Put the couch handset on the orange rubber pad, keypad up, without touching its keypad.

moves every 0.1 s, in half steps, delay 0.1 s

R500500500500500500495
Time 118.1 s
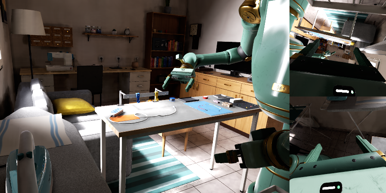C515 R538552496455556430418506557110e633506535 L559562368491554583402510483110e636523322

R490498500497502503500 L500498500
R473496498495508506494 L498496499499500502500
R450496501490514510500 L497494495496500505500
R429494501486520514495 L495490493496502507500
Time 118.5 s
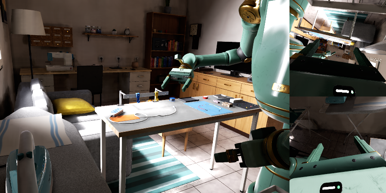C515 R534552496451552430420505560100e632508534 L559562368491555583402509483110e636523322

R415492506483526517500 L492486491495502509500
R411492510482530516500 L489484488494502511500
R433494509485524511500e469530477 L492486491495500509500
R469498506e484492513
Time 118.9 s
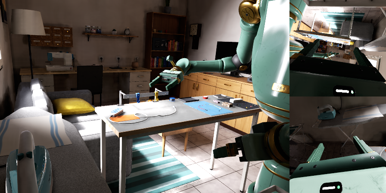C515 R516551497434537435432505573095e625518527 L557559366488557581401502484110e636522320

R493498502e494466539
Re494456545
R500500500500500500495e490458541
R474500507496510505500e480486518 L494492495498502506500
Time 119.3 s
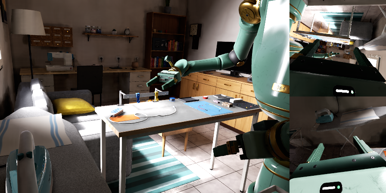C515 R514550498432536436433506574095e622513533 L557558366487558581401501484110e637522320

R438496516490524510500e470524486 L489484488493502512500
R417496525487532510500e463544467 L484476485490502515500
R413498530485534509500 L481472482490502518500
R417500535486536507500 L481468479488504521500
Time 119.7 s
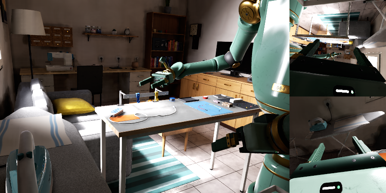C515 R501550501420527446446508584090e616515532 L554555363483560578401491485110e637521319

R419502539488538505500 L481466479487504523500
R425506542487538503500 L478466479487502523500
R428508547489538501500 L477464478488502524500
R434510549491538498500 L478462477488504524500
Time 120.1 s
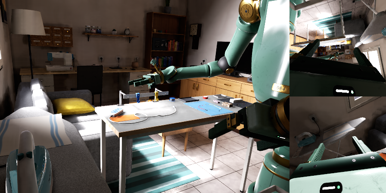C515 R484551510408520467470515594090e606523525 L550548359474564572404474489110e636519317

R435512550493538496500 L478462477485504524500
R441514550494538495500 L476462475485504524500
R447516552492538494500 L476460475487504525500e497498500
R454518556494538492500e436454530 L477460478487502525500
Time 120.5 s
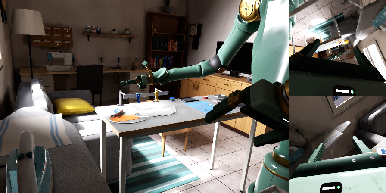C515 R470554520403522492496521598090e595522524 L545540353464566567410456495110e636517315

R460520558496538489500e435456522 L477462478485502524500
R467520559496538486500e439464512 L476462475485504524500
R473520558497538485500e443472500 L476462475487504525500
R480520553497536485500 L478462477488502524500
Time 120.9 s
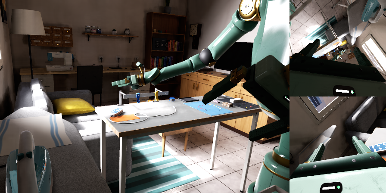C515 R462558532406529517524524594090e582514527 L540532348454565561420440503110e635517315

R485518553498536483500 L478462479487502523500
R492516551497534482500 L480464481488502521500
R498514550497534482500 L481466482489502520500
R502512548498534480500 L484470482489502520500
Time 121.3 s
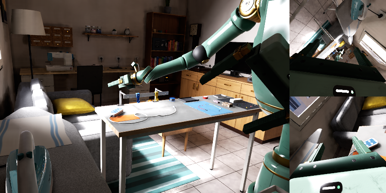C515 R459562543417540539550521584090e572511525 L535524344445562556431429510110e634516314

R507510545498534480500 L486472483490502518500
R513506544498532477500 L486474486492502516500
R518504541498532477500 L487478487491502514500
R522502539498530477500 L489480488493502512500
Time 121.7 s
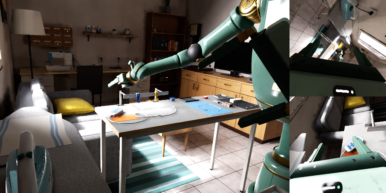C515 R461564553436552557571512569090e565509520 L532518340438558553441421517110e633515314

R525500536497528479500 L492484491495502509500
R523496529497524482500 L494488495498500506500
R520496519499518486500 L497492497499500504500
R512496510499512492500
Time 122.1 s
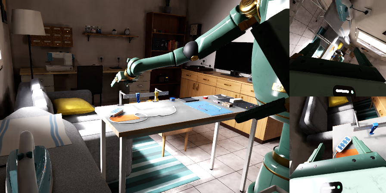C515 R466564560456561566584502555090e559507516 L530515339435556551446419520110e632515314

L500498500499500502500
hold
hold
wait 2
Le497506503
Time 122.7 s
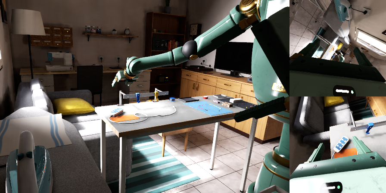C515 R467563561460562568586500551090e557506514 L530515339434556551446418520110e632515314

hold
R502498501e506512508 Le497508497
Re510516510
Re508518512 Le495510493
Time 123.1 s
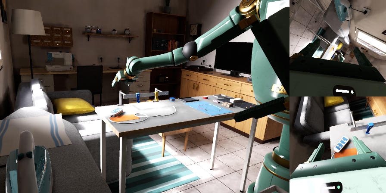C515 R467563561460562568586500551090e557507515 L530515339434556551446418520110e631516314

Re507516511 L501496498e494508492
Re507520511 Le494510492
R500498500e507522511 Le492512491
Re507524514 Le492514491
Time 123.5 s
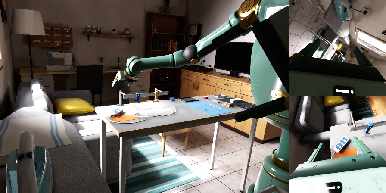C515 R467563561460562567586500551090e559512517 L530515338434556551446418520110e630518313

Re507526514 Le492516488
R500498500e507528514 Le490516487
Re505528512 Le487516487
Re505530512 Le487518487
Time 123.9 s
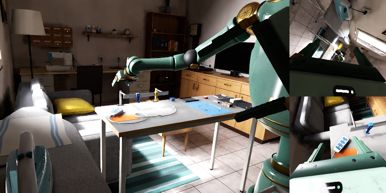C515 R467563561460562567586500551090e560517520 L530515338434556551446418520110e628522310

Re504532514 Le487518484
Re504534514 L502498501e487518484
Re504534514 Le484518485
Re503534513 Le484518485
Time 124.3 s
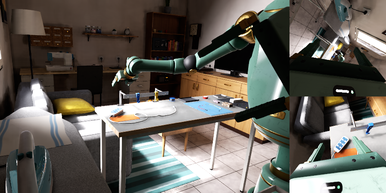C515 R467563561460562568586500551090e561524523 L530515339434556551446418520110e625526307

R500498500e501534511 L500498500e484518485
Re500534510 Le484518485
Re500534510 Le484518485
Re500534510 Le481516485
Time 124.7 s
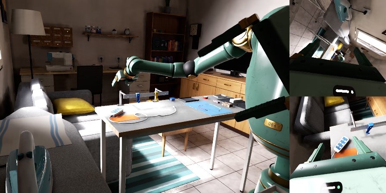C515 R467563561460562568586500551090e561531526 L530515338434556551446418520110e622529304

Re498534509 Le481516485
Re496536507 Le483516486
R501498498500498500500e496536507 Le483516486
Re496534507 Le483516486
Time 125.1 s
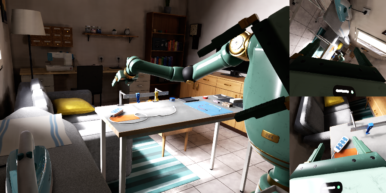C515 R467563561460562567586500551090e561538527 L530515338434556551446418520110e618533300

Re493532505 Le483514486
Re492530504 Le483514486
Re492530504 Le483514486
Re490532502 Le482514488
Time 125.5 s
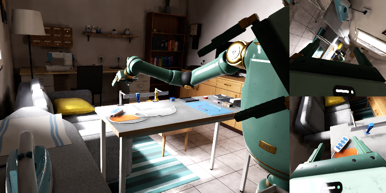C515 R467563561459562567585500552090e560545529 L530515339435556551446418521110e615536297

Re490532502 Le482514488
Re489532504 Le482512488
Re487532503 Le482512488
Re487532500 Le482512488
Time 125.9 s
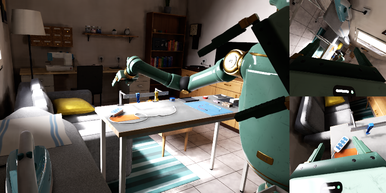C515 R467563561459562567586500552090e558552529 L530515339435556551446418521110e611539294

Re487532500 Le482512490
R502500501e487530500 Le482512490
Re486528501 L500500500e482512490
Re484530500 Le482512490
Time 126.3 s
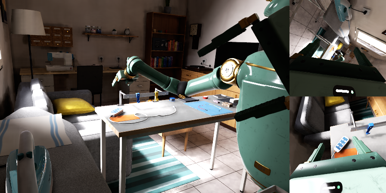C515 R467563561459562567586500552090e555559530 L530514339435556551446418521110e607541292

Re484532500 Le482512490
Re486526499 Le484510492
Re487520500 Le487510494
R502500501e490516500 Le490508497
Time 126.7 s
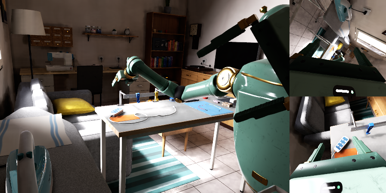C515 R467563561459562567586500552090e552565529 L530515338435556551446418521110e603543290

Re493516499 L500502500e491508495
Re493514499 L500502500e493506496
R501502498e493512499 Le493506496
Re494508501
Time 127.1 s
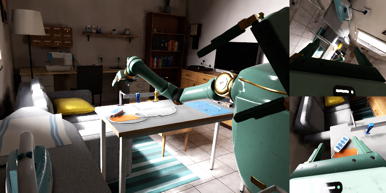C515 R467563561459562567586500552090e550568529 L530515339435556551446418521110e601544289

hold
hold
Re498506499 Le498504499
hold
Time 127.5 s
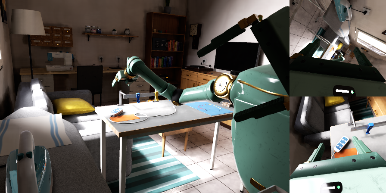C515 R467563561459562567586500552090e549569529 L530515339435556551446418521110e600544289

hold
hold
hold
hold
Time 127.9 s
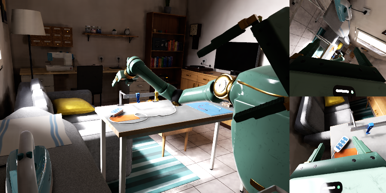C515 R467563561459562567586500552090e549570529 L530515339435556551446418521110e599545289

R500502500
R500506500 L503498500
R500512500e502508504 Le494502498
R500520500e502514507 Le490504497
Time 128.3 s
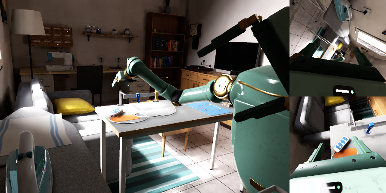C515 R467564561459562567586500552090e549570529 L530515339435556551446418521110e600545289

R498526499501500498500e499524504 Le488506495
R498528499e497528503 L500496500e488504495
R500532500e499536502 Le485506496
R500538500e499540502 L502496501e483506496
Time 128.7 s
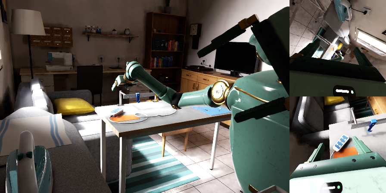C515 R466570561460562568586499551090e549575530 L530515338435556551446418521110e597546288

R500542500e497546500 Le483508496
R502540501e496548499 Le483508496
R502540501e496548499 Le483508496
R502538501e497546497 Le484508497
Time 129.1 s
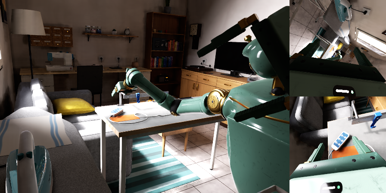C515 R466579561460562568586499551090e548584530 L530515338435556551446418521110e593547287

R501536498e497544497 L502500501502500501500e486510499
R503534500e497542497 Le486510499
R502530501e497538497 Le487508500
R502524501e498530499 L500500500e489504501
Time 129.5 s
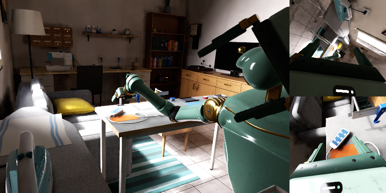C515 R466587561460562568586499552090e547594530 L530515338435556551446418520110e590549287

R502516501e500522500 Le492504501
R503510500e503516500 L500502500
R503504500499500502500e503508500
Re504502501
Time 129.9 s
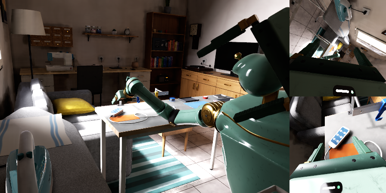C515 R467590561460562568586500551090e547599530 L529515339435556551446418520110e588549287

L503500500
hold
hold
R499502504498506499500
R495504509497514500500
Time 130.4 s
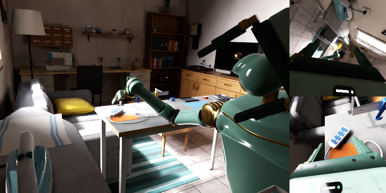C515 R467590561459562567586500551090e547599530 L530515338435555551447418520110e588549287

R493506512494524501500
R490508515492532501500
R489510517490536500500
R489510517490536500500
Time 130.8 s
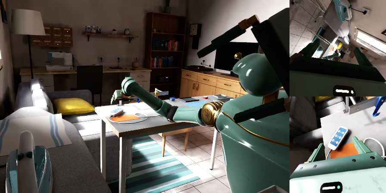C515 R465592564471565571593502537090e543593530 L530515338435555551446418520110e588549287

R490510518489536501500e467448493
R492510519489536501500e452474476
R490512518489536501500
R487512515489536501500
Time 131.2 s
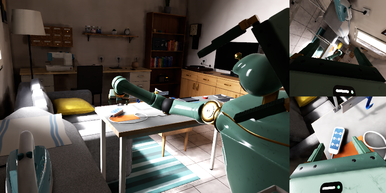C515 R463594568490570571599504510090e535583528 L530515338434555551447418520110e588550287

R487512513490536500500
R487510510492534501500
R489508507494524501500
R492504504496516499500
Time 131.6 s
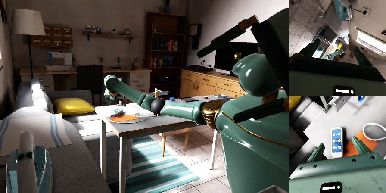C515 R460597571509575565598504483090e521580516 L530515338435555551446418520110e588550287

R494502501498508499500 L502498501
R494500501
hold
hold
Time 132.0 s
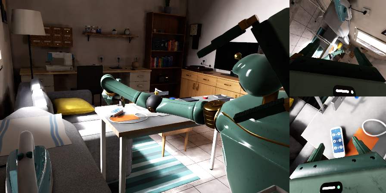C515 R459597572515576563597502474090e516575511 L530515338435555551446418520110e588549287

hold
R496516507496496505488
R493532515495494506500
R494542516496496505500
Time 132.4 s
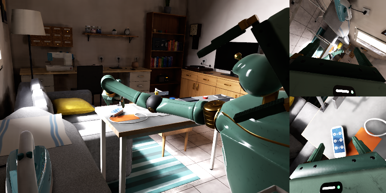C515 R459599572513577563597503476090e516575512 L530515338435555552446418520110e588549287

R498546509497498503500
R501542506
R502534504
R503518503
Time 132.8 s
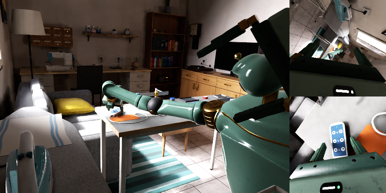C515 R458609575510578561597505478078e518578513 L530515339435555552446418520110e588549287

hold
hold
R500498500500500500460
R500498500500500500460
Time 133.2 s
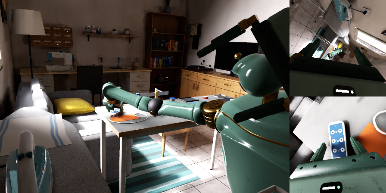C515 R458611575510579561597505478063e519579514 L530515339435555552446418520110e588549287

R500500500500500500460
R502500501500500500490
R502500501500500500490
R502500501500500500490
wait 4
R500480500
R503462500500502500500
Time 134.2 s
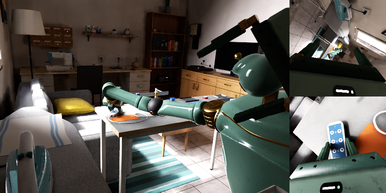C515 R458610575510579561597505478050e518579513 L530515338435555551446418520110e588549287

R512456492500512500500
R522464482500524500500
R529478477500532500500
R533490475498536499500
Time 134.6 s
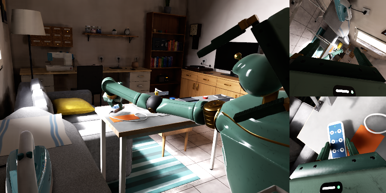C515 R461603573517579559594506467050e517576512 L530515339435555551446418520110e588549287

R534498474500536497500
R534498471501538498500
R534498471500538500500
R534498471498538499500
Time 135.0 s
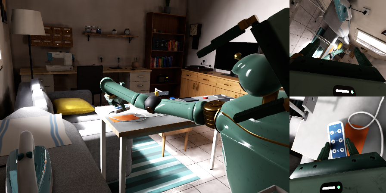C515 R467602567532578553582506443050e514575509 L530515339435555551446418520110e588549287

R533500473498536499500
R529502474501534498500
R524508481500526500500
R516514487498516499500
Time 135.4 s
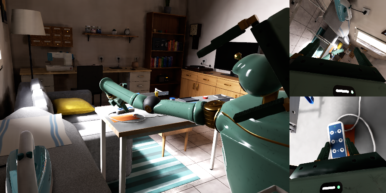C515 R473602562544578544565506424050e513575506 L530515339435555551446418520110e588549287

R508514494
R504508498
hold
hold
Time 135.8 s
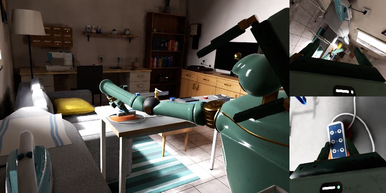C515 R475605561546579541562505421050e512576505 L530515339435555551446418520110e588549287

hold
R501498498
hold
R499498502500494500500
R493500505500488500500
R490502510500482500500
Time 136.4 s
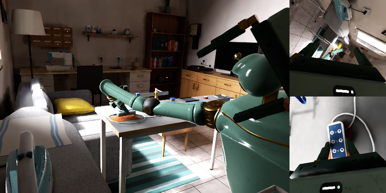C515 R475605561546579542563505423050e512578505 L530515339435555551446418520110e588549287

R487504510500478503500
R487504510500474503500
R487504510500474500500
R487502510500476500500
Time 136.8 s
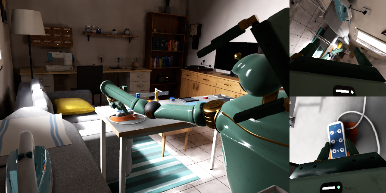C515 R472606563538579548574505433050e515583507 L530515339435555552446418520110e588549287

R488504508499480502500
R492510506499486502500
R496518502
R503512500500502500500
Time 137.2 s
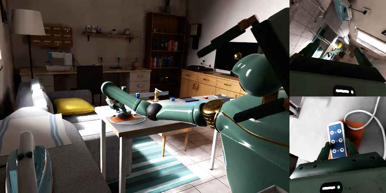C515 R469608564530579553583505445050e517585510 L530515339435555552446418520110e588549287

R508504496500510500500
R514498493500518500500
R515498491500522500500
R515498491500522500500
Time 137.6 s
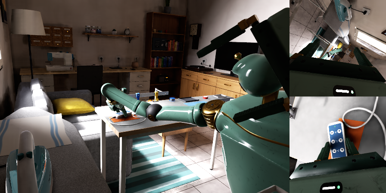C515 R470610564533579551580505440050e517586509 L530515339435555551446418520110e588549287

R515498491500522500500
R516498490500522500500
R516498490500522500500
R514498493500518500500
